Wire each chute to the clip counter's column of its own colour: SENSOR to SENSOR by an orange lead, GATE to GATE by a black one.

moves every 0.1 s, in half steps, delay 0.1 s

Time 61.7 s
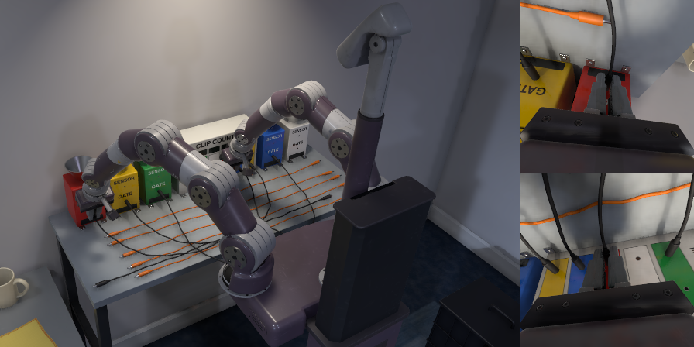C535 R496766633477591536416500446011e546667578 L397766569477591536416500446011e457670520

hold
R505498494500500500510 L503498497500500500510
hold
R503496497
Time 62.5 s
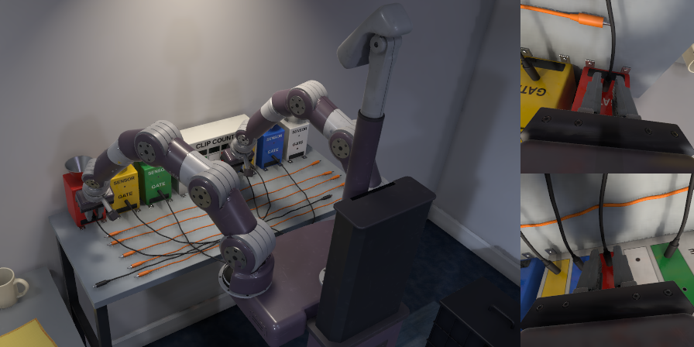C535 R496766632478591535416500446021e547666577 L397766568477591536416500446021e457670520

R544440461493524497500 L533440451494474495500
R570454450493534497500 L543452429494466495500
R590468446493538497500 L547468414494462495500
R602478445495538498500 L549476406495462496500
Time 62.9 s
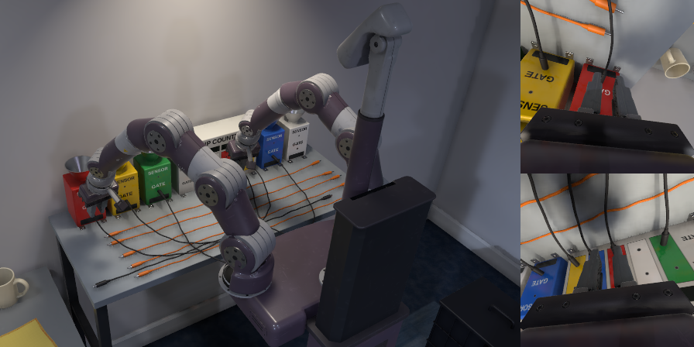C535 R504755625485593535408499461021e553657570 L403755559474593528426500432021e465659515

R605482446495538496500 L550482404496462494500
R605484446493538497500 L550484404496462494500
R606486449495538498500 L547486405495462496500
R606490453495540498500 L544488408495462496500
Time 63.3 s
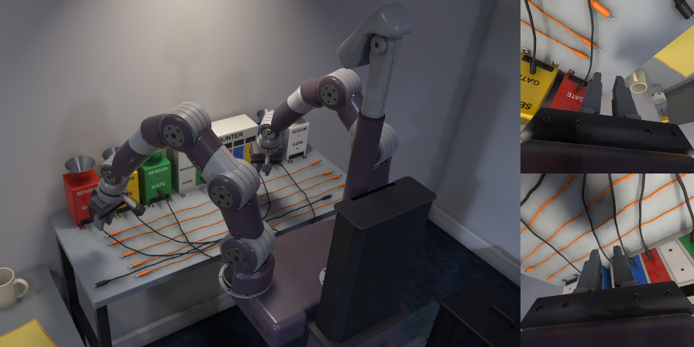C535 R525751613495594534401499487021e565649560 L412751539471594519447501415021e475650506

R602492463496540498500 L538490416497460497500
R596494473496540498500e536476479 L531494426497460497500e520492485
R589498483499540497500 L523496438499460497500
R582500493499540497500 L517500448498460499500
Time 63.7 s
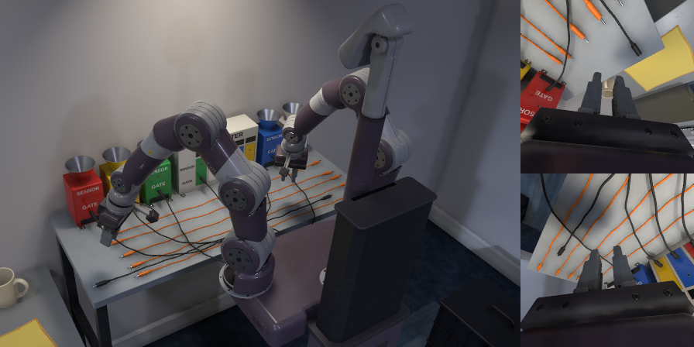C535 R546749605504595532401499515021e576644553 L420749522469595509473501404021e482645499

R575504503502540496500 L510502458497460501500
R569504513503542497500 L501504468498458504500
R561508525504540495500 L494506480498460504500
R555510533504540495500 L488512488498460505500
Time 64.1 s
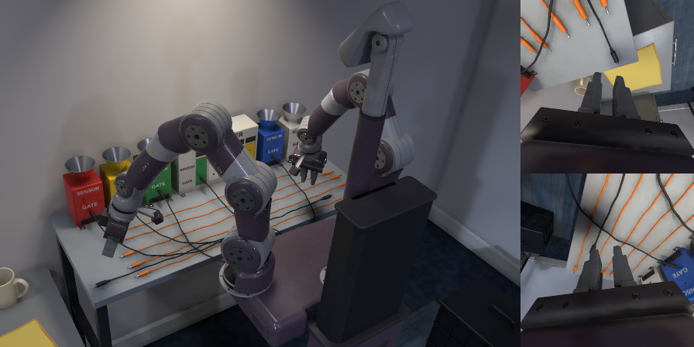C535 R561750605513595530410499543021e580643552 L421750513467594500502501400021e485645497

R552516536504540495500 L485516493498460505500
R547520536507540494500 L486520496498462505500
R544528533507540494500 L487528494498462505500
R539536531505538494500 L489536495497462507500
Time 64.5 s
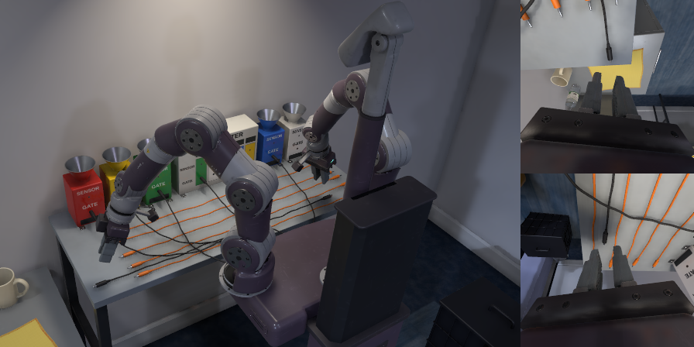C535 R572753612524593527426500567021e579646559 L418754511465593489530500405021e482649500

R530544522504534495500 L490544498497466507500
R518548514504528495500 L494548499498472505500
R510532507503516497500 L498532499499484502500
hold
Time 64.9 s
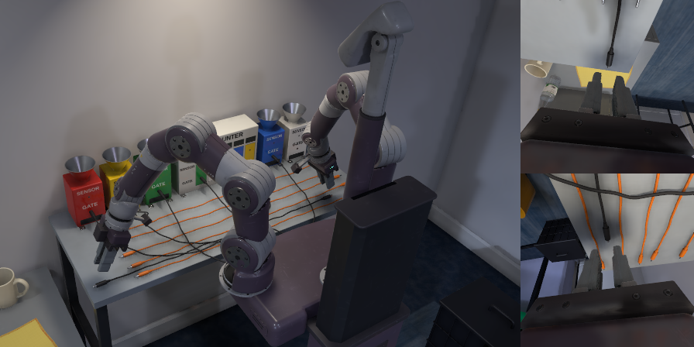C535 R578762617533592522444500583021e575653569 L416763511466591478553500415021e476657504

hold
hold
hold
R500500500
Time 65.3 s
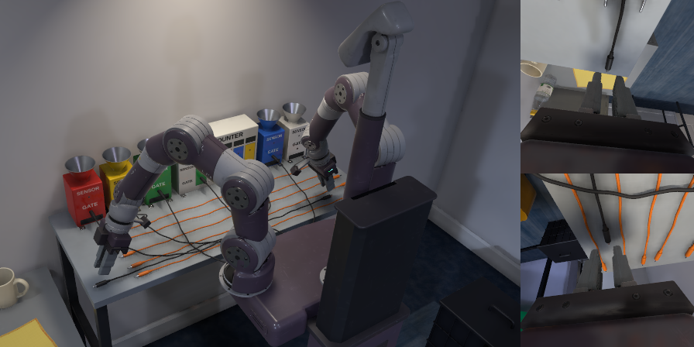C535 R579764618534591522446500584021e575654570 L416764511466591478555500416021e475658505

R499500502
R497500503
hold
hold
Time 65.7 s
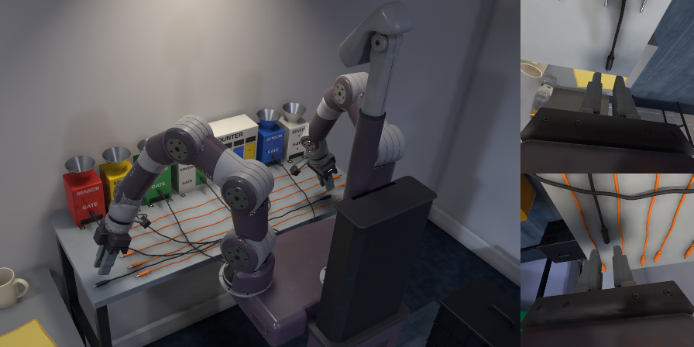C535 R578764618534591522446500584021e575655570 L416764511466591478555500416021e475658505

hold
R503524497 L502522496
R506546496 L502544496
R503548497 L501548498
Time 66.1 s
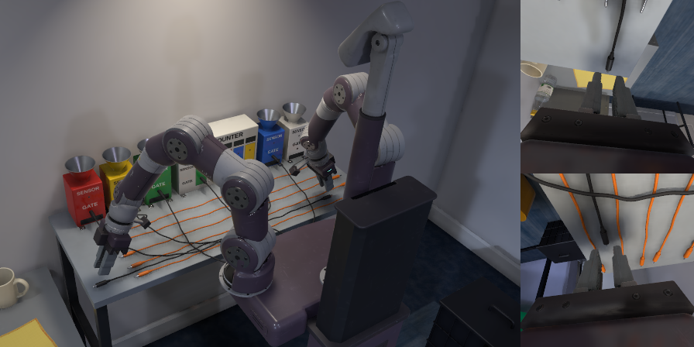C535 R578766618534591522446500584021e574656571 L416766511466591478555500416021e474659505

R501538498 L503538499
R501528498 L503528497
R501520498 L503520499
R501510498 L503510499
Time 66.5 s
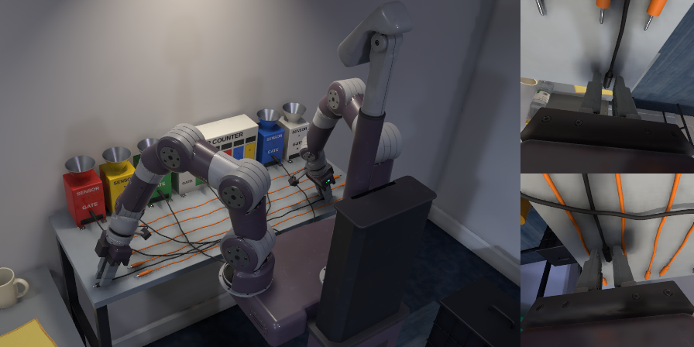C535 R578775618535591522446500584021e572662575 L416775511466591478555500416021e471665507

hold
hold
R501504498498500499479 L501502498500500500480
hold
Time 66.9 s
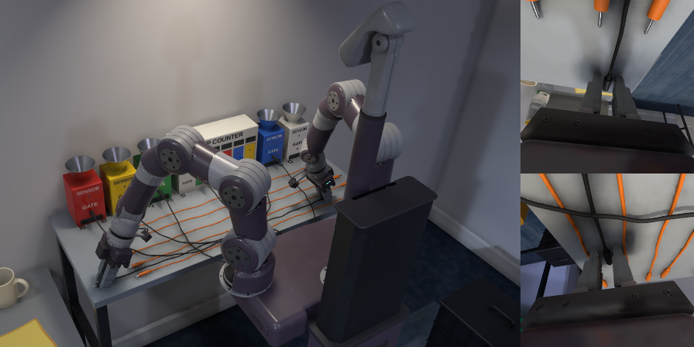C535 R578776618534591522446499584021e572663576 L416776510466591478555500416020e471666507

hold
R503504497 L503502499
hold
hold
R502472495499498502500 L505470498
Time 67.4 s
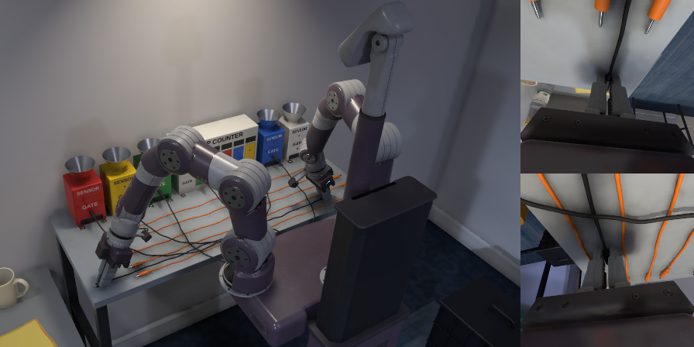C535 R578776618535591522446500584011e572663576 L416776511465591478555500416011e471666507

R504438491499496502500 L508436497501504498500
R507408485499490502500 L510406492501510498500
R510396478497484501500 L515396485501516498500
R512394473497476501500 L517392481502522496500
